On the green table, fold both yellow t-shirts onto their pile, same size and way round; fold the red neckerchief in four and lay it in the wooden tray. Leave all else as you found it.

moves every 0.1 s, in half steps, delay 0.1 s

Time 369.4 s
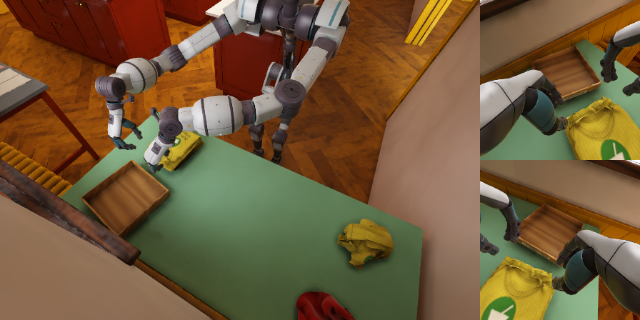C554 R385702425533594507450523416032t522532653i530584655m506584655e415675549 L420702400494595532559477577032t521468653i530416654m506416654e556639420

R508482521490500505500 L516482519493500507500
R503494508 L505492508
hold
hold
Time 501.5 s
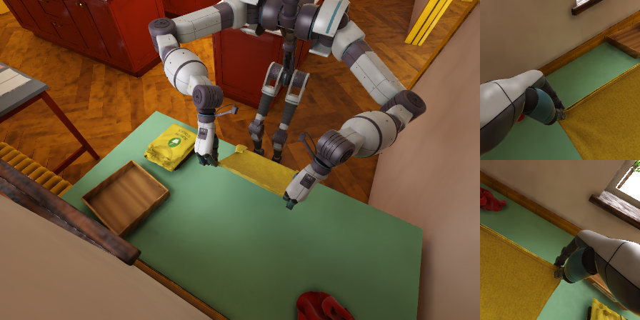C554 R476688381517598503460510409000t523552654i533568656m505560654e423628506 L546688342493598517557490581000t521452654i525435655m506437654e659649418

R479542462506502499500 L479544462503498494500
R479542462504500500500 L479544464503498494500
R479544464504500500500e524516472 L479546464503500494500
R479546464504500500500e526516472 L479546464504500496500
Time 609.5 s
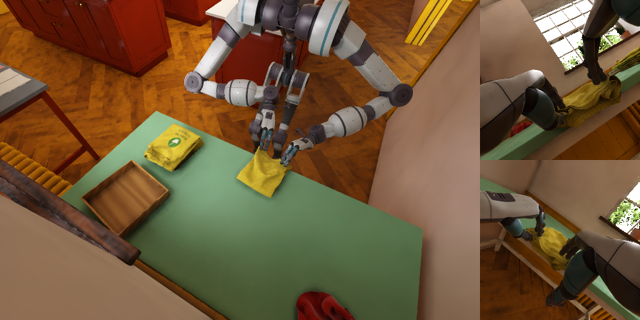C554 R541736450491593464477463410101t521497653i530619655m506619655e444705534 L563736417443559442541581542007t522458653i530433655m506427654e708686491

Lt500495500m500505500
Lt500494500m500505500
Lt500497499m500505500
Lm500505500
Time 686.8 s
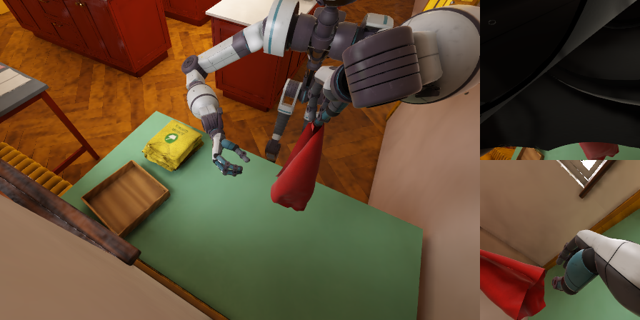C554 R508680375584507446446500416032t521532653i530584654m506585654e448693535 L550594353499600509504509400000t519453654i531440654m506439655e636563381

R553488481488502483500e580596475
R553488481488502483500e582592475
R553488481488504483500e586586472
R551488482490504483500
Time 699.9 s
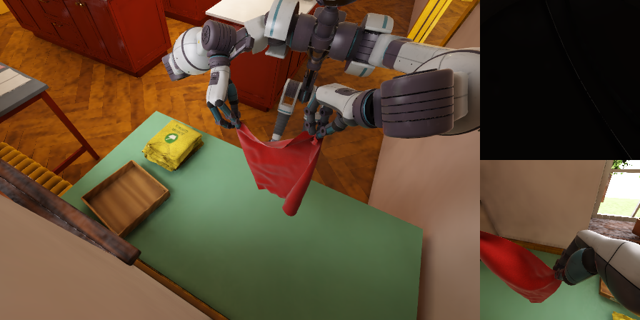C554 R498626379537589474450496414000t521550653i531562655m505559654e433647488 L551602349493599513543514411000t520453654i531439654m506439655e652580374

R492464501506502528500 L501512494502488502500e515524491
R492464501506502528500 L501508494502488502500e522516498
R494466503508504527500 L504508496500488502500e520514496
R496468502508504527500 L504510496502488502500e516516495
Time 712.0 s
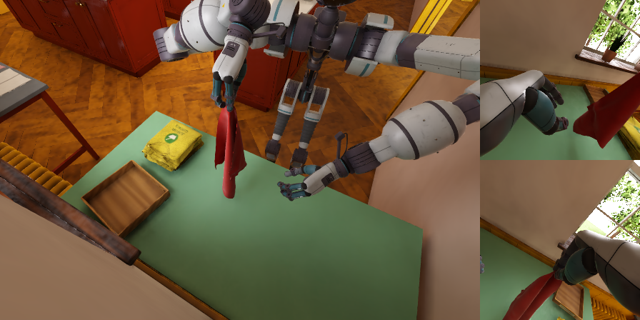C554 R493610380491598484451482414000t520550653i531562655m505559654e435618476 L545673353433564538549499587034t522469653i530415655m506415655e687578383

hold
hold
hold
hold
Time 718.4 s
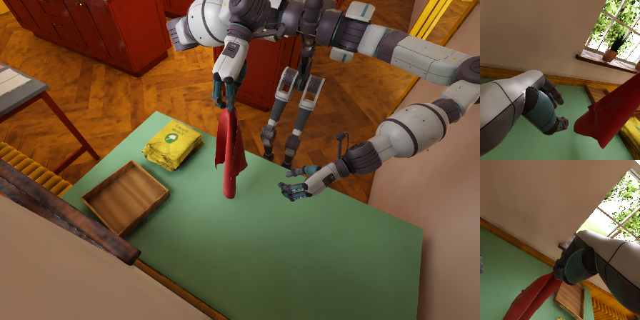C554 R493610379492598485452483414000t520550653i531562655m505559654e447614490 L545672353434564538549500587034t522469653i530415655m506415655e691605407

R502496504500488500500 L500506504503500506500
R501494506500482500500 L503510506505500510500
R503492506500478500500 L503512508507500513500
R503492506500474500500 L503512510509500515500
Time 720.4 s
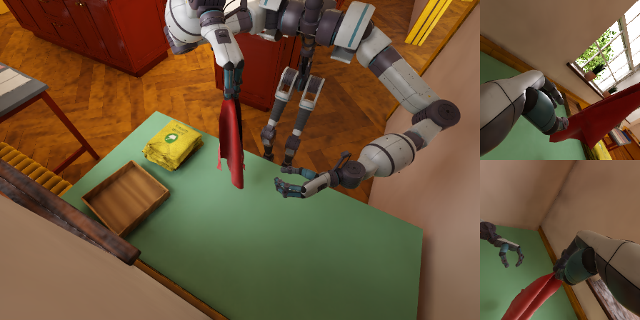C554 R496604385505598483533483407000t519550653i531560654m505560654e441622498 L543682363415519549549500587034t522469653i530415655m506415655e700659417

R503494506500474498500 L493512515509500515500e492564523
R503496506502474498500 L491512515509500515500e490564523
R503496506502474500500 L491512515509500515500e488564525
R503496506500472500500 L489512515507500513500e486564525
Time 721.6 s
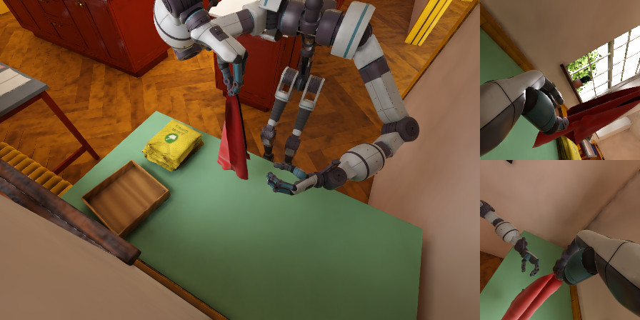C554 R498602389513598488575483436000t519550653i531560654m505560655e446624491 L538687372414487549549500587034t522469653i530415655m506415655e691693433

hold
R500500500
hold
hold
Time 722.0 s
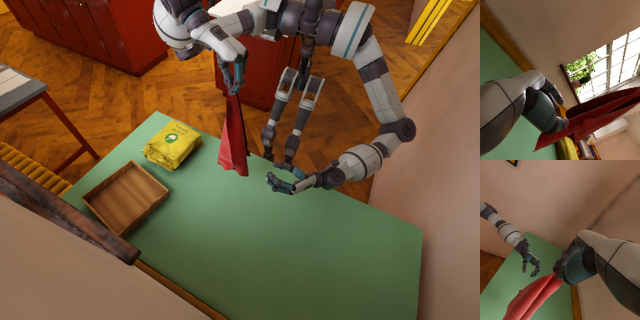C554 R498602389513598489576482437000t519550653i531560654m505560655e446624491 L538687373414486549549500587034t522469653i530415655m506415655e691694433

hold
hold
hold
hold
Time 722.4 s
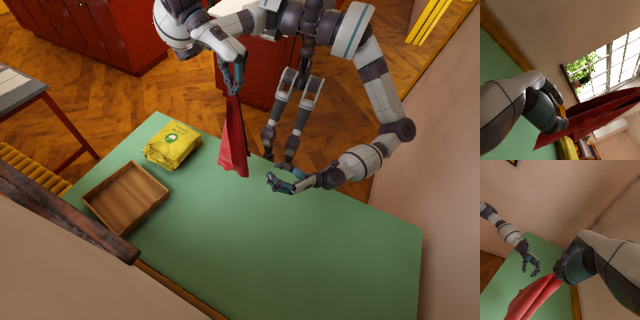C554 R498602389513598489576482437000t519550653i531560654m505560655e446624491 L537687372414486549549500587034t522469653i530415655m506415655e691694433

hold
hold
hold
hold
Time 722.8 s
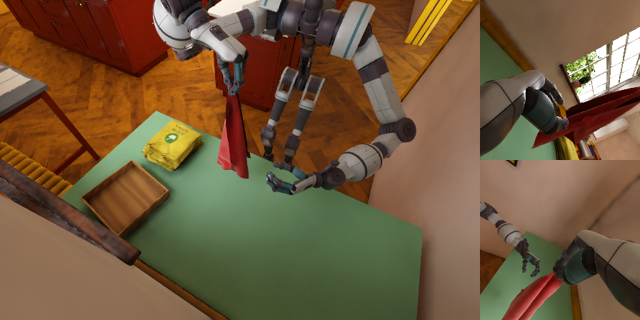C554 R498602389513598489576482437000t519550653i531560654m505560655e446624491 L538687372414486549549500587034t522469653i530415655m506415655e691694433

hold
hold
L498500502
hold
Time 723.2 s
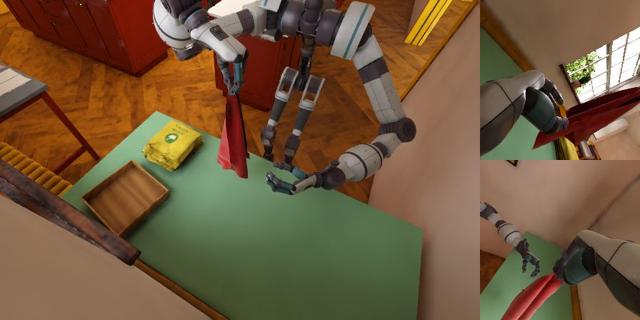C554 R498602389513598489576482437000t519550653i531560654m505560655e446624491 L537687373414486549549500587034t522469653i530415655m506415655e691694433

hold
hold
hold
hold
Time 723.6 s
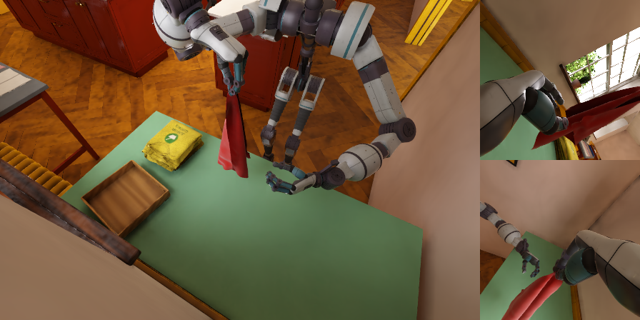C554 R498602389513598489576482437000t519550653i531560654m505560655e446624491 L537687373414486549549500587034t522469653i530415655m506415655e691694433

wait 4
L496500502e494510505
L491498507e491514507
L483498514e489516507
L479496518e488514505
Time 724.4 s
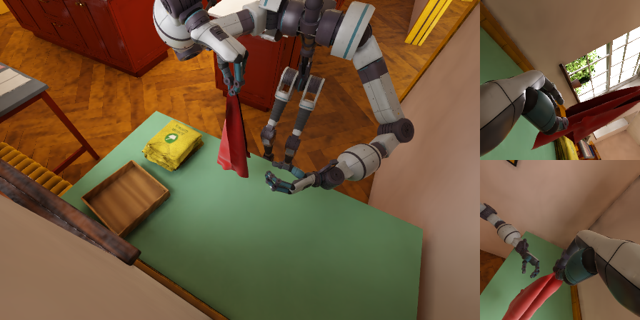C554 R498602389513598489576482437000t519550653i531560654m505560655e446624491 L536687374414486549549500587034t522469653i530415655m506415655e689696434

L478500520e488514505
L478498520e486514505
L478496520e486512505
L478498520e486514503
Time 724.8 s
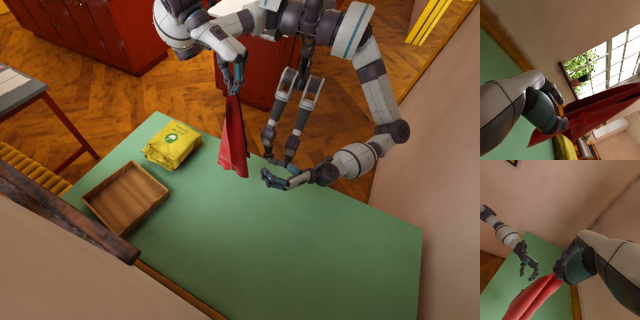C554 R498602389513598489576482437000t519550653i531560654m505560655e446624491 L531686378414486549549500587034t522469653i530415655m506415655e687699435

L477496518e486512503
L477498518
L477494516
L477498518e484512501
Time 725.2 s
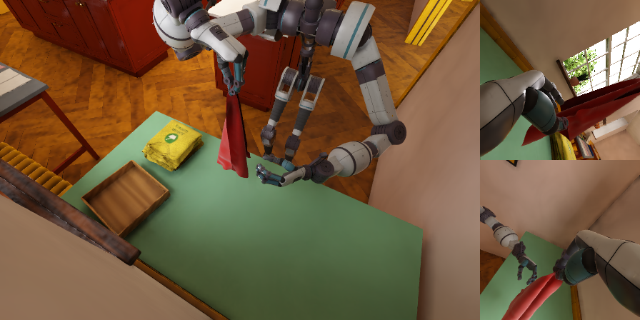C554 R498601389513598489576482437000t519550653i531560654m505560655e446624491 L527686381414486549549500587034t522469653i530415655m506415655e684700435

R500500500 L475498518
L475498518
L475496516e484510501
L475496518
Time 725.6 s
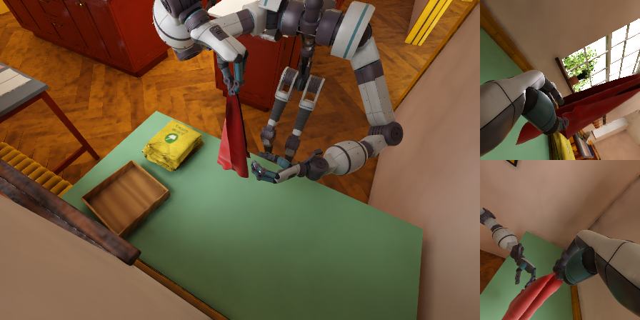C554 R498601389513598489576482437000t519550653i531560654m505560655e446624491 L522685385414486549549500587034t522469653i530415655m506415655e681703435

L475498518
L477496516
L477498516
L477498518
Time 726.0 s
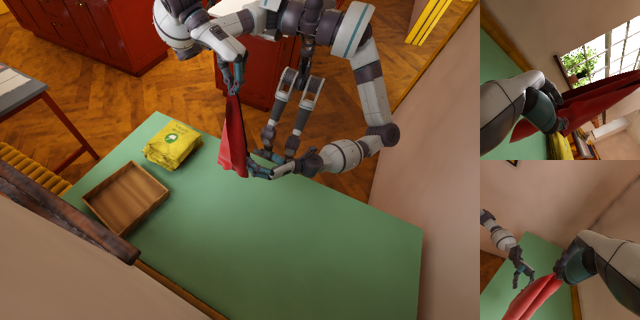C554 R498602389513598489576483437000t519550653i531560654m505560655e446624491 L517684388414486549549500587034t522469653i530415655m506415655e678703435

L481500516
L487498511
hold
L498500502
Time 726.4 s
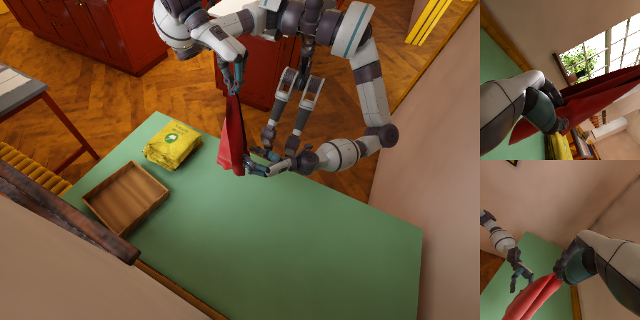C554 R498602389513598489576483437000t519550653i531560654m505561655e446624491 L514684391414486549549500587034t522469653i530415655m506415655e677703434

hold
hold
hold
hold
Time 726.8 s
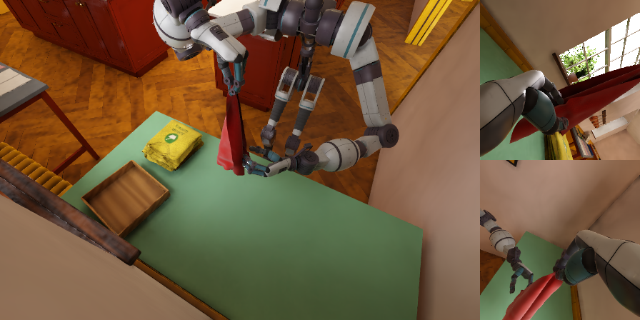C554 R498602389513598489576482437000t519550653i531560654m505561655e446624491 L514684391414486549549500587034t522469653i530415655m506415655e677703434

hold
hold
hold
hold
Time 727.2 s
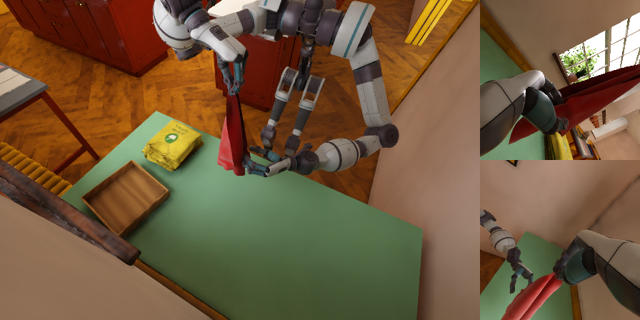C554 R498602389513598489576482437000t519550653i531560654m505561655e446624491 L514684391414486549549500587034t522469653i530415655m506415655e677703434

hold
hold
hold
hold
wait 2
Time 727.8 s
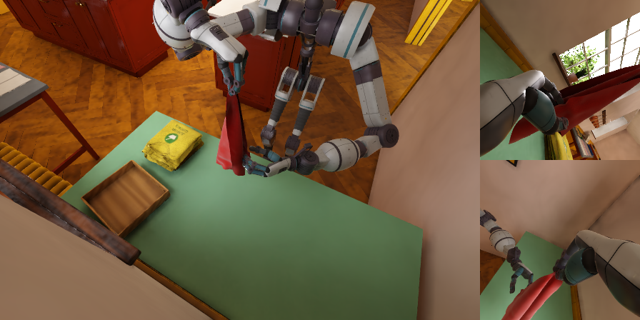C554 R498602389513598489576482437000t519550653i531560654m505561655e446624491 L514684391414486549549500587034t522469653i530415655m506415655e677703434

hold
hold
hold
hold
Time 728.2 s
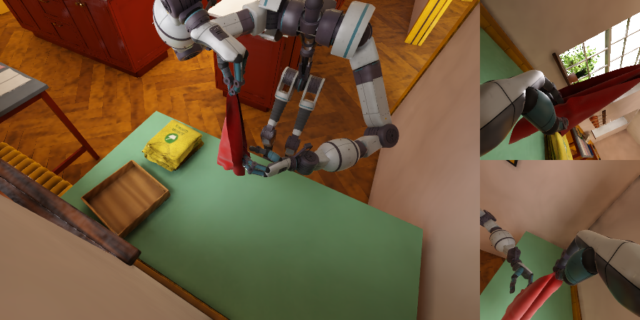C554 R498602389513598489576482437000t519550653i531560654m505561655e446624491 L514684391414486549549500587034t522469653i530415655m506415655e677703434

Li500501500m500501500
L500498498t500496500i500505500m500504500
L500498496t500495500m500505500
L500496496i500506500m500505500
L500496496t500496500i500506500m500505500
L500496496t500496500i500506500m500505500
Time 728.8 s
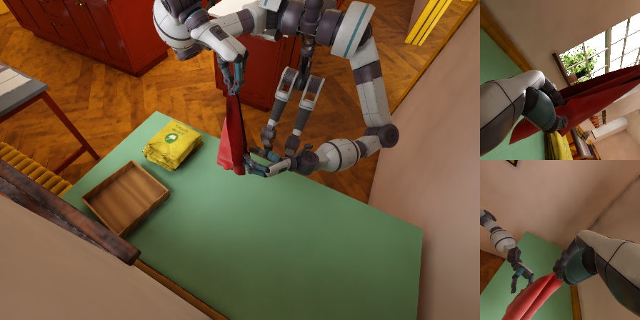C554 R498602389513598489576482437000t519550653i531560654m505561655e446624491 L514684390414486549549500587023t522464653i530421655m506420655e677703433

L500498496i500506500m500505500
L500498496t499496500i500506500m500505500
L500498498500500502500t499496500i500506500m500505500
Lt500496500i500506500m500505500
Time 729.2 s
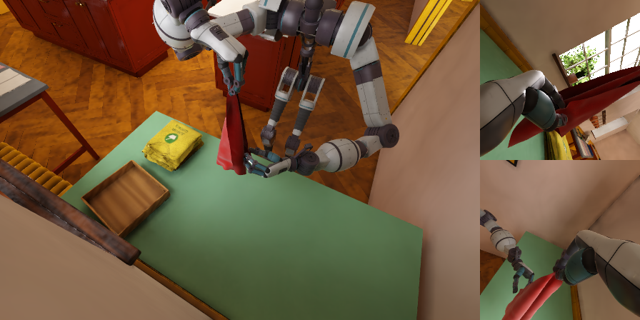C554 R498602389513598489576482437000t519550653i531560654m505561655e446624491 L514683389414486549549500587012t522460653i530428655m506426655e676703433

Lt500496500i500506500m500506500
Lt500496500i500507500m500506500
Lt500496500i500507499m500506500
Lt500495500m500506500
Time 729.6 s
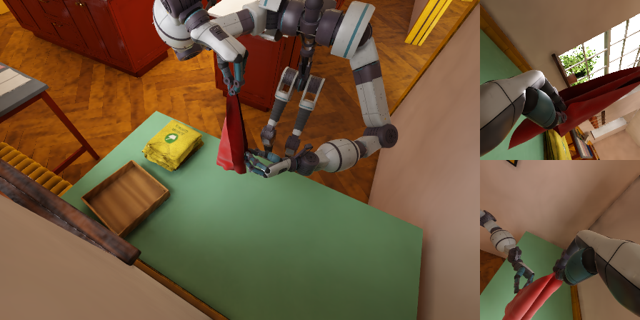C554 R498602389513598489576482437000t519550653i531560654m505561655e446624491 L514683389414486549549500587001t521455653i530435655m506433655e676704434

Lt500495500m500506500
Lt500494500
hold
Lt501490497i500508497m500504498
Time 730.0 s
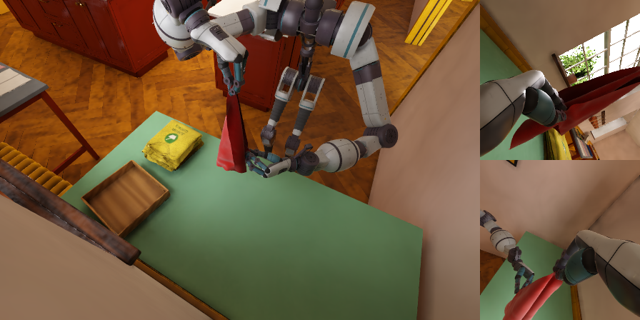C554 R498602389513598489576482437000t519550653i531560654m505561655e446624491 L514683389414485549549500587000t521454654i530436655m506438655e676704434

Lt502482494i499513495m500506497
Lt502477491i499517493m501507495
hold
Li498516494m501506497
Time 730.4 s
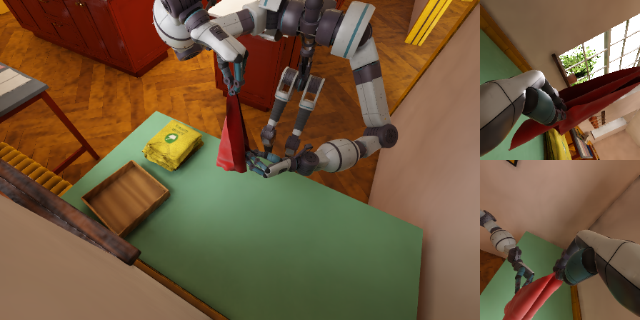C554 R498602389513598489576482437000t519550653i531560654m505561655e446624491 L514683389414485549549500587000t522452654i532437655m506440654e676704434

hold
hold
hold
hold
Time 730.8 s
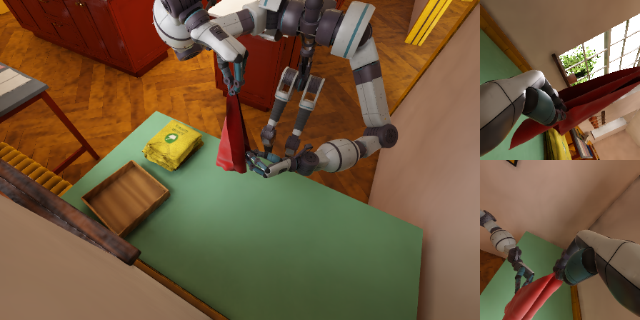C554 R498602389513598489576482437000t519550653i531560654m505561655e446624491 L514683389414485549549500587000t521452654i530437655m506441654e676704434

hold
hold
hold
hold
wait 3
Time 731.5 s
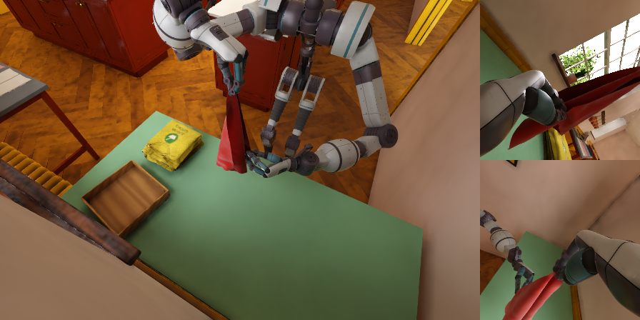C554 R498602389513598489576482437000t519550653i531560654m505561655e446624491 L514683389414486549549500587000t521452654i530437655m506441654e676704434

hold
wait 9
R500502502500504500500 L510498495497500494500
R501506506500510500500 L521494490495500490500
R499508510500518500500 L534488481491500485500
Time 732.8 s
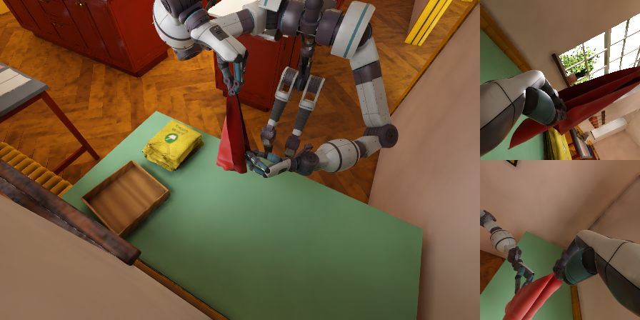C554 R498602389513598489574483436000t519550653i531560654m505561655e445624492 L515683389414488549549500587000t521452654i530437655m506441654e679700431

R499510514500524500500 L542488480490500481500
R497512516500526500500e475504536 L546482476488500477500
R499516514500526500500 L546482478488500477500
R499516514500526500500 L544478478486500477500
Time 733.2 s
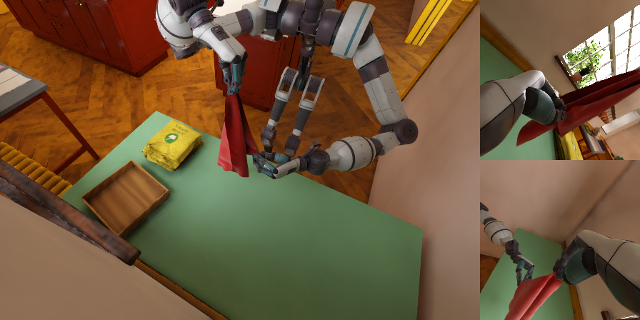C554 R498604391511599487563483424000t519550653i531560654m505560655e441626498 L523681385413503549549500587000t521452654i530437655m506441654e690680422

R499516514500526500500 L542480478486500477500
R497516514500528500500 L540476480488500477500
R499516514500528498500 L539478483488502477500
R499516516498526498500 L539474485488502475500e528388479
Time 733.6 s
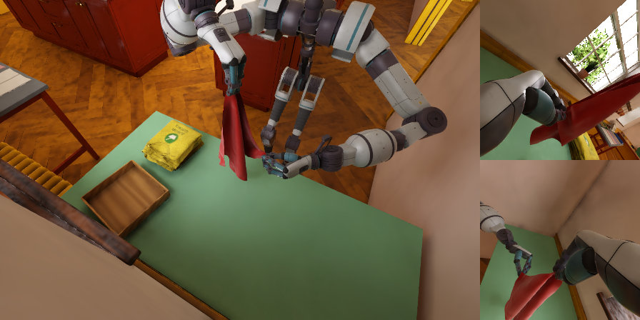C554 R497607394508599485548483414000t519550653i531560654m505560655e438627504 L531678381414519548549500587000t521452654i529437655m506441654e699657416

R499518516500522498500 L535474487486502475500e525400488
R497518514500522498500 L535468487486500475500e524412494
R497516514500522498500 L535466487486500475500e522434502
R499522516500524498500 L535466489486500475500
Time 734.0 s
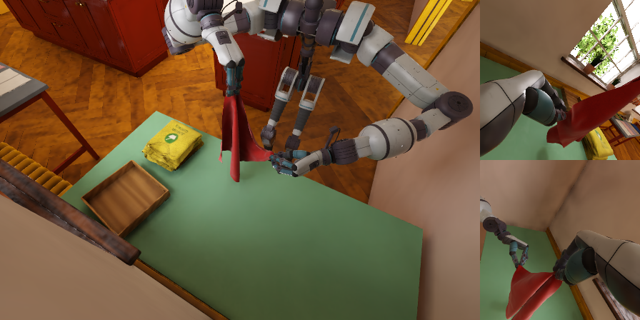C554 R497611397507598484533482407000t519550653i531560654m505560655e435629508 L539673378419537546549500587000t521452654i529437655m506441654e704640415

R500520518500524498500 L535460489486500475500
R497522516502524498500 L533458491486500473500
R497524516502522498500 L531456491486500473500
R497522516502522498500 L528456494486500475500
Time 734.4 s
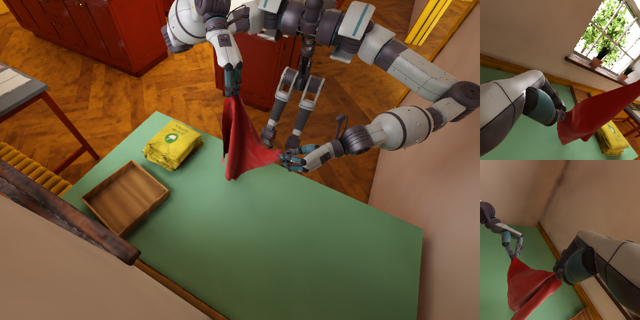C554 R496615400506598483517482403000t519550653i531560654m505560655e433630513 L546666376427555541549500587000t521452654i529437655m506441654e707632417

R497524516500522498500 L526458496486500475500
R497522516500524498500 L524458498486500475500
R499524516502524498500 L520460498486500475500
R499522516502522498500 L516462501486500475500
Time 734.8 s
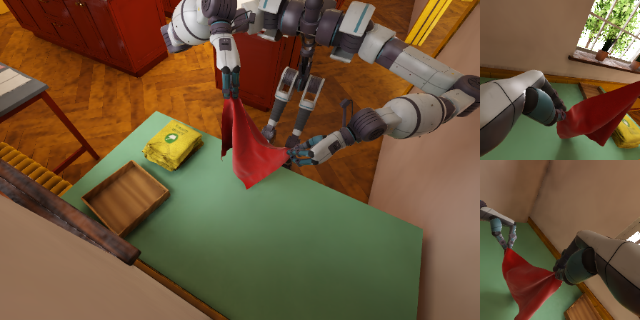C554 R496620403505598482501482402000t520550653i531560654m505560655e432631516 L552658374437570535548500588000t521452654i529437655m506441654e708627417

R497524514500522498500 L512464503484500477500
R497524514500522496500 L512466503482500477500
R497524516500520496500e495504514 L510466505480498480500e493474493
R499522514500520496500e495502512 L510466505480498480500
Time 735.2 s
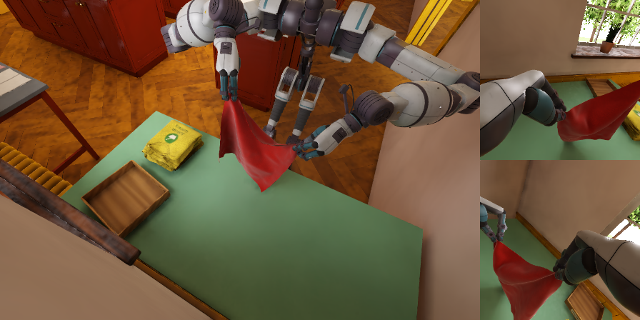C554 R495625406504598482485483403000t520550653i531560654m505560655e431633518 L555652374449582526548503588000t521452654i529437655m506441654e707623416

R499522514500520498500 L511468507480498480500
R499524514500520496500 L508468505480498480500
R499526514500520496500 L508470505480498480500
R497526514498520496500 L507470507480498480500
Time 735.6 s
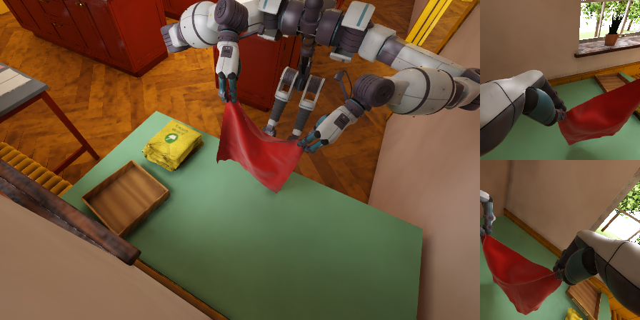C554 R495629409504598480472482406000t520550653i531560654m505560655e431635520 L558646375460591513547508588000t521452654i529437655m506441654e704618414

R497526514500520498500 L507470507480498480500
R499524514500520496500 L505470510480498482500
R501524514500518496500 L503472510480498482500
R501522512500516498500 L503478508482498483500
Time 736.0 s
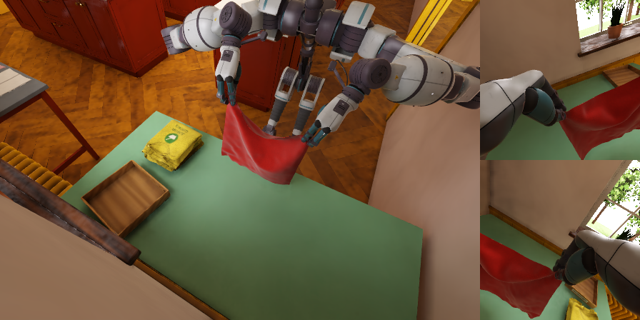C554 R495634412504598479459483411000t520550653i531560654m505560655e430637521 L560640376472596500548514587000t521452654i529438655m506441654e701615412

R499518508500512498500 L501484508487498487500
R500510504500508500500 L500490504493500493500
L500498502498500496500
hold
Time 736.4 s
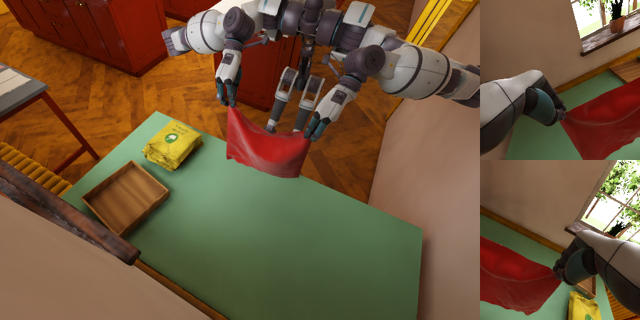C554 R495637414503598478452483414000t520550653i531560654m505560655e431638521 L560637377479597492548517586000t521452654i529438655m506441654e699613410

hold
hold
hold
hold
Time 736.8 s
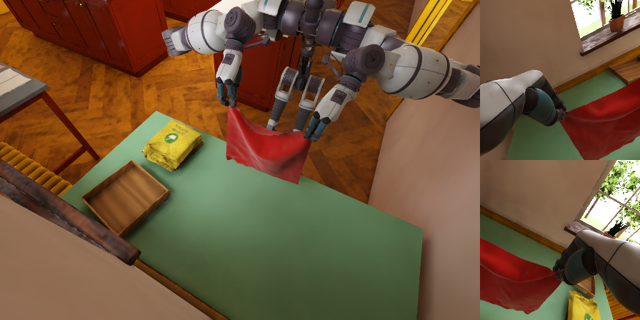C554 R495637414503598479452483414000t520550653i531560654m505560655e431638521 L560637377479597492548517586000t521452654i529438655m506441654e699613410

hold
hold
R500500500500500498500
hold
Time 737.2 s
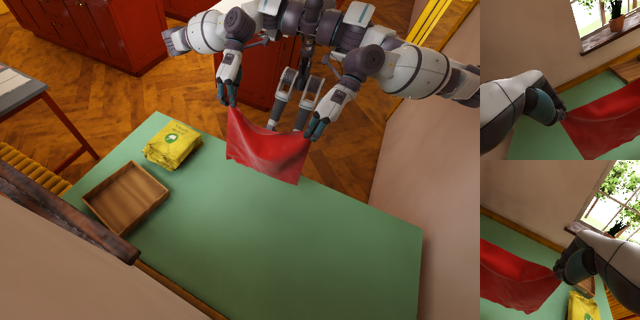C554 R495637414503598479452483414000t520550653i531560654m505560655e431638521 L560637377479597492548517586000t521452654i529438655m506441654e699613410

hold
hold
hold
hold
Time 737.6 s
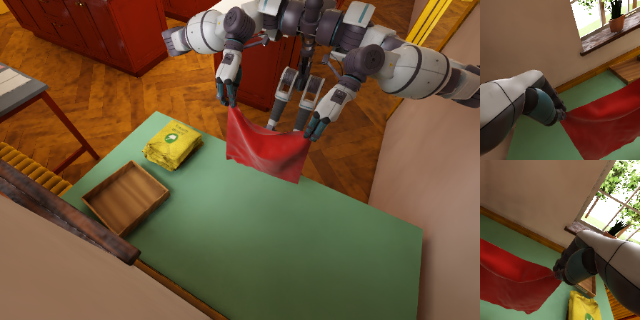C554 R495637414504598479452483414000t520550653i531560654m505560655e431638521 L560637377479597492548517586000t521452654i529438655m506441654e699613410

hold
hold
hold
hold
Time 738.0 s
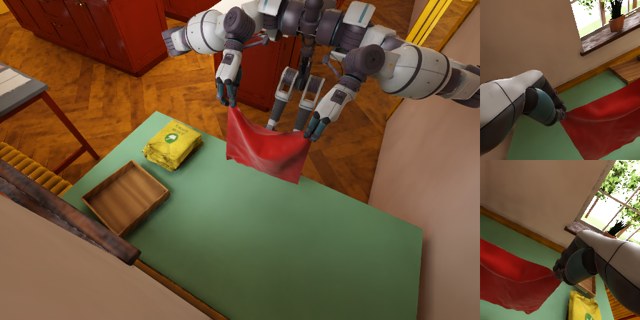C554 R495637414504598479452483414000t520550653i531560654m505560655e431638521 L560637377479597492548517586000t521452654i529438655m506441654e699613410

hold
hold
hold
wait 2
B500499501
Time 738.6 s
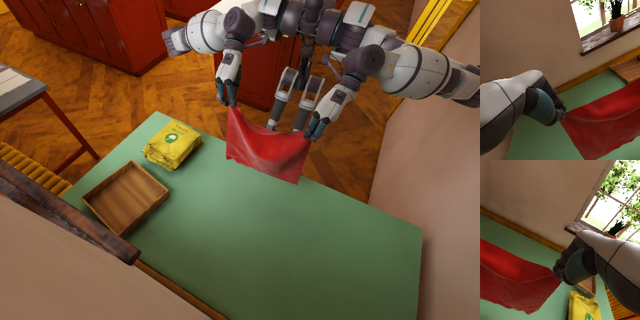C554 R495637414504598479452483414000t520550653i531560654m505560655e431638521 L560637377479597492548517586000t521452654i529438655m506441654e699613410

B501496507
B502491517
R498500500 B503484528
B504478538
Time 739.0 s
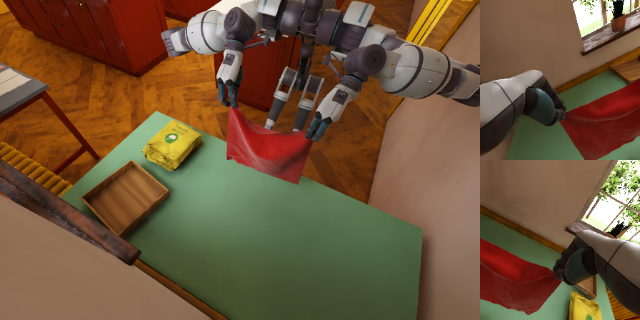C554 R497637411504598479454483413000t520550653i531560654m505560655e429638516 L563637376479597491546517587000t521452654i529438655m506441654e701613416

L496498500 B505473546
B506470554
B507466560
B508464565
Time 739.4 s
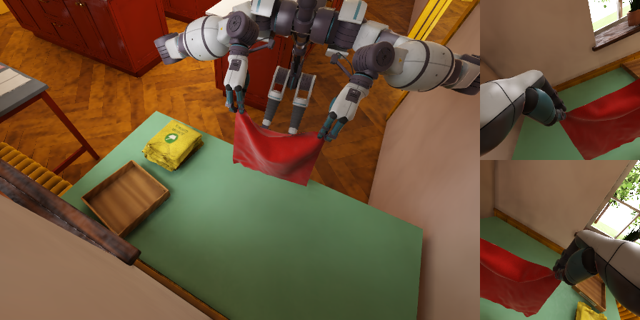C554 R505637403507598479466483407000t519550653i531560654m505560655e424638496 L575637377481597489534517593000t521452654i529438655m506441654e707613435

B509462568
B509461570
B509461570
B509463567
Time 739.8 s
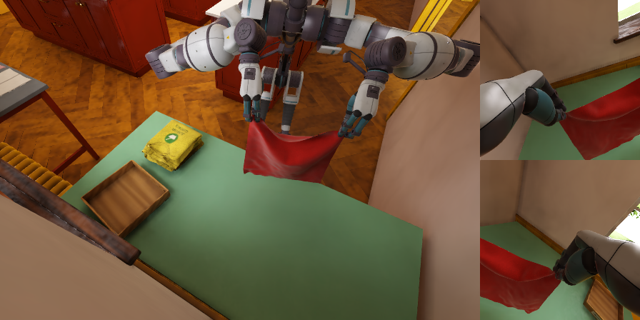C554 R519637393511598481484483403000t519550653i531560654m505560655e422638468 L593637380483597485516518597000t521452654i529438655m506441654e712613463

B508465563
B507468558
B506471551
R502500500498500500500 B505476543
